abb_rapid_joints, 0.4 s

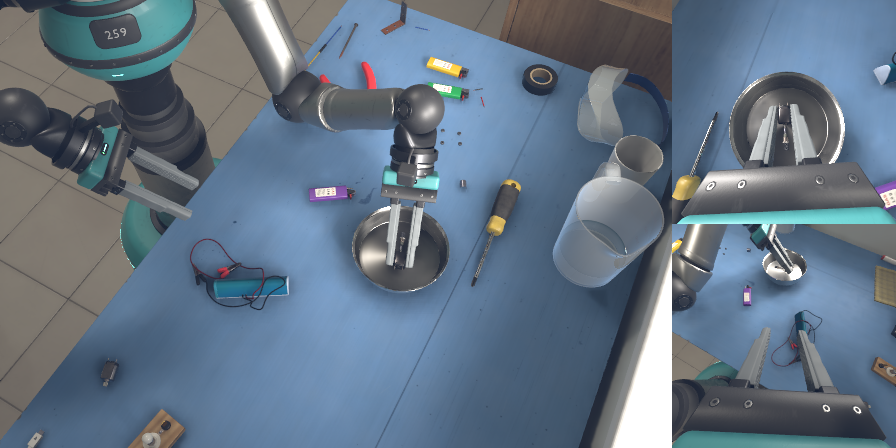R joints 83 50 -89 137 -114 46 25, 330 41 161, 26 69 -68, 94 -35 0, 40. L joints 16 12 34 106 35 -100 134, 445 327 33, 59 -27 -76, -42 -91 0, 18. Torso joints 147. Camera 844 114 885, -49 14 -86, 28 96 -1
T_ROB_R: MoveAbsJ [83.3,49.7,-88.6,136.7,-113.5,46.0,24.6], vmax, fine, tool0;
T_ROB_R: g_MoveTo 39.5;
T_ROB_L: MoveAbsJ [15.7,11.6,34.0,106.2,35.4,-100.4,134.0], vmax, fine, tool0;
T_ROB_L: g_MoveTo 18.5;
Set_torso [147.2];

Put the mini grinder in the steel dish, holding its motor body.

T_ROB_L: MoveAbsJ [15.4,11.4,34.0,106.1,35.4,-100.1,133.7], vmax, fine, tool0;
T_ROB_L: g_MoveTo 38.5;
